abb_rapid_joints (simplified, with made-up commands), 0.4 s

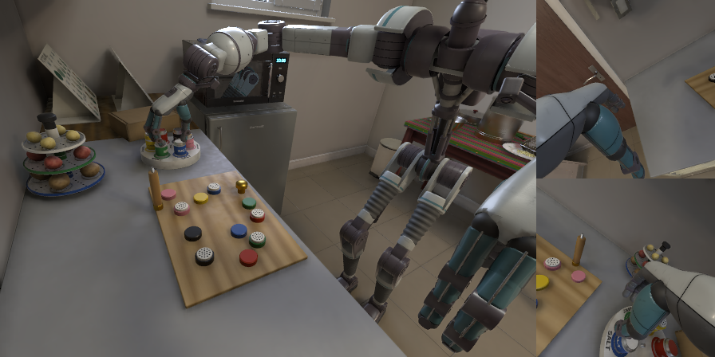R joints 107 73 -91 100 63 -50 40, 760 -479 940, 0 0 -100, 100 -5 0, 54, tips 21 21 153, 30 95 154, 6 95 154. L joints 82 60 -42 115 56 -86 42, 722 318 1079, 0 0 -100, -100 0 0, 119, tips 22 14 152, 30 -130 154, 6 -130 154. Torso joints 455. Base. Camera 1030 312 1311, -56 -63 -53, -78 61 10
T_ROB_R: MoveAbsJ [107.0,73.4,-91.0,99.9,62.9,-50.3,39.7], v10, fine, tool0;
T_ROB_R: g_MoveTo 53.6;
T_ROB_R: Set_thumb [21.0,20.8,153.2];
T_ROB_R: Set_index [29.6,94.6,154.4];
T_ROB_R: Set_middle [5.9,95.0,154.2];
T_ROB_L: MoveAbsJ [81.8,59.8,-41.9,115.2,56.0,-86.0,42.3], v10, fine, tool0;
T_ROB_L: g_MoveTo 119.0;
T_ROB_L: Set_thumb [21.6,13.5,151.9];
T_ROB_L: Set_index [29.9,-129.7,153.6];
T_ROB_L: Set_middle [5.8,-130.2,154.5];
Set_torso [455.3];
Set_base [0.0,0.0,0.0];

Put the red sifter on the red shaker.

T_ROB_R: MoveAbsJ [104.8,70.5,-90.2,108.7,56.4,-53.3,47.4], v300, fine, tool0;
T_ROB_R: g_MoveTo 53.7;
T_ROB_R: Set_thumb [21.1,20.8,153.2];
T_ROB_R: Set_index [29.5,94.0,154.4];
T_ROB_L: MoveAbsJ [81.8,59.8,-41.8,115.2,56.0,-86.1,42.3], v10, fine, tool0;
Set_base [0.1,-0.1,0.0];
